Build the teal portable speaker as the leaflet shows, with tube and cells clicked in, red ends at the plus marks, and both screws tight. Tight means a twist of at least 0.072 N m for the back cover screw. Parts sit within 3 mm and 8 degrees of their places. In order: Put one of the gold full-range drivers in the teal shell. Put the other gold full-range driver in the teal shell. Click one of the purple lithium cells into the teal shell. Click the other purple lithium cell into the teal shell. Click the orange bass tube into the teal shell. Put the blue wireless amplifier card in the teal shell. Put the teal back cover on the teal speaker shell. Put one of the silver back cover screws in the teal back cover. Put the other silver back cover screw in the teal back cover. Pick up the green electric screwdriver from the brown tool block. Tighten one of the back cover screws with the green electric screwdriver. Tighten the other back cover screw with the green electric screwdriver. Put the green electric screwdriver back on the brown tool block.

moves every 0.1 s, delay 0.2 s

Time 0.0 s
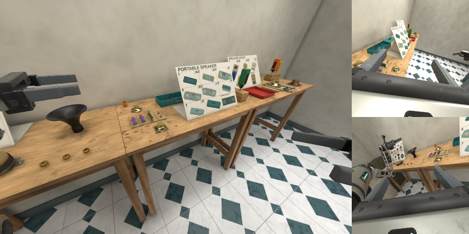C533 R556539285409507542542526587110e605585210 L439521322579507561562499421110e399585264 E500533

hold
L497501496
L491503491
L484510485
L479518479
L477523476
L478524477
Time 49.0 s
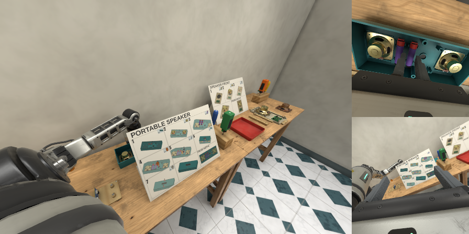C535 R578539242449507586584526548110e576585153 L445628364499600502584500554023e405574301 E534534

L451498484507500505500e474493463
L451499484508500506507
L451500483508500506500
L450500483507500505507
L450500484507500505500
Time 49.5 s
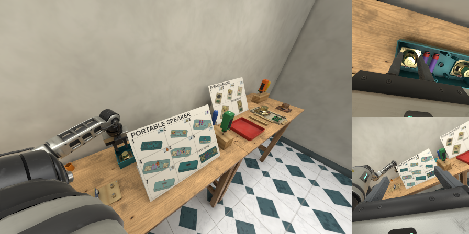C535 R578539242449507586584526548110e576585153 L421624356491598515584500554036e392571281 E534534

L450500484508500506507
L450500483508500506500
L451499483508500505500
L451499484508500505500e506506464
L451500484507499505500e510510468
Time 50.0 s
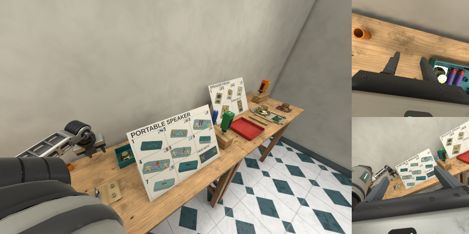C535 R578539242449507586584526548110e576585153 L393624347482594529584500554050e389571258 E534534

L454501484507499505500e510508473
L460501486506500505500e513512478
L470504489505500504500e512512486
L480507493504500503500e508507491
L490506497
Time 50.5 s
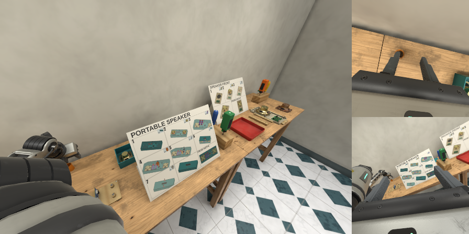C535 R578539242449507586584526548110e576585153 L369624339474587541584500554050e395577244 E534534

L497502499
hold
hold
L500508502
L500516503
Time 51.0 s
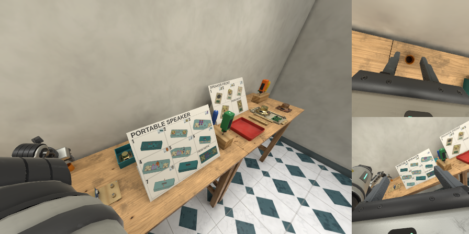C535 R578539242449507586584526548110e576585153 L365626337472586543584500554050e396577243 E534534

L501517502
L501513501
L500508500
L500504500
hold
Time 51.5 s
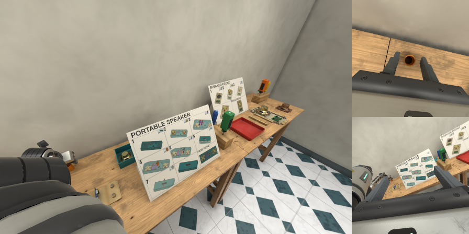C535 R578539242449507586584526548110e576585153 L365633338472586543584500554050e398580245 E534534

hold
L500500500500500500460
L500500500500500500460
L500500500500500500468
hold
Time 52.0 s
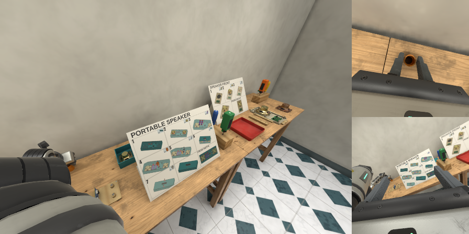C535 R578539242449507586584526548110e576585153 L365633338472586543584500554026e398580245 E534534

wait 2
L502490501500502500500
L506480503500505500500
L518475507500509500500
L531476512500513499500
L541481516500515499500
